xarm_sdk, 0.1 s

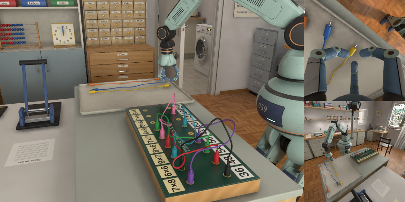R 349 -451 37, -4 -1 -100, -10 100 0, 27, tips 0 -21 132, 19 11 133, -19 11 132. Base. Camera 768 777 436, -24 -90 -37, -96 26 0
arm.set_servo_cartesian([349.3, -451.3, 36.6, -180.0, -2.5, -174.5])
arm.set_gripper_position(163)
arm.move_thumb(0.0, -21.3, 132.4)
arm.move_index(19.1, 10.6, 132.6)
arm.move_middle(-19.0, 10.8, 132.3)
base.move(0.0, 0.0, 0.0)

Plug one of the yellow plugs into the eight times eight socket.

arm.set_servo_cartesian([355.1, -450.6, 20.3, -179.5, -4.5, -173.8])
arm.move_thumb(0.0, -21.7, 132.4)
arm.move_index(18.8, 11.3, 132.4)
arm.move_middle(-18.8, 10.8, 132.3)
